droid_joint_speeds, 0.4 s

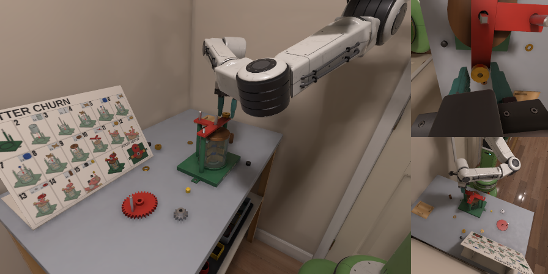R joints -71 67 92 120 -69 -100 -152, 672 50 195, -1 0 -100, 97 24 0, 37. Torso joints 580. Base. Camera 359 724 472, 45 -76 -46, -84 -53 6

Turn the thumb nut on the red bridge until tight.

[0.00, 0.00, 0.00, 0.00, 0.00, 0.00, 0.00, 1.00, 0.000, 0.000, 0.000, 0.000]
